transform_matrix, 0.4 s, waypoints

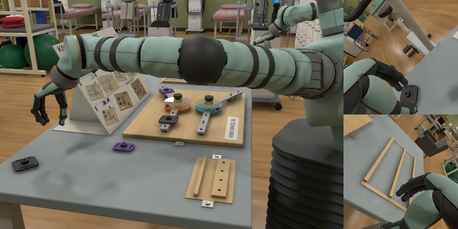R 450 -337 119, 0 0 -100, 98 17 0, 50, tips 13 8 104, 20 70 105, 5 70 105. L 600 587 112, 1 0 -100, -90 -44 -1, 31, tips 12 -18 105, 20 -61 106, 5 -61 106. Base. Camera -96 1025 432, 56 -74 -37, -80 -60 -1
right matrix: -0.174 0.985 0.000 0.450 0.985 0.174 0.000 -0.337 0.000 0.000 -1.000 0.119; gripper: 0.050; thumb: 0.013 0.008 0.104; index: 0.020 0.070 0.105; middle: 0.005 0.070 0.105
left matrix: 0.440 -0.898 0.011 0.600 -0.898 -0.440 0.002 0.587 0.004 -0.011 -1.000 0.112; gripper: 0.031; thumb: 0.012 -0.018 0.105; index: 0.020 -0.061 0.106; middle: 0.005 -0.061 0.106
base: 0.000 0.000 0.000

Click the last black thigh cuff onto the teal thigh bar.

right matrix: -0.174 0.985 0.000 0.450 0.985 0.174 0.001 -0.337 0.001 0.000 -1.000 0.118
left matrix: 0.656 -0.754 0.022 0.637 -0.755 -0.656 0.020 0.644 0.000 -0.029 -1.000 0.100; thumb: 0.013 -0.018 0.105; index: 0.020 -0.061 0.105
